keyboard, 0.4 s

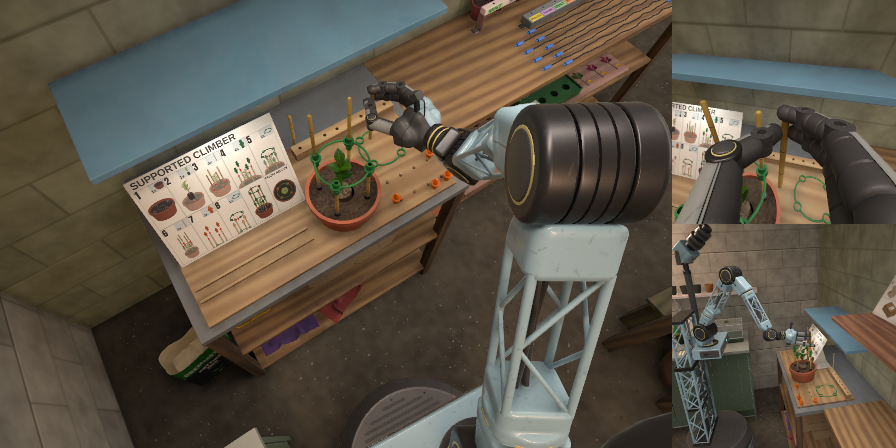R 65 799 700, -65 21 73, 75 0 66, 4, tips 0 -14 175, 30 -1 174, 0 14 179, -30 95 177. Base. Camera 2051, -3 90 43, 100 3 0

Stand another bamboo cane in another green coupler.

> a4 r34 s66 e6 x4
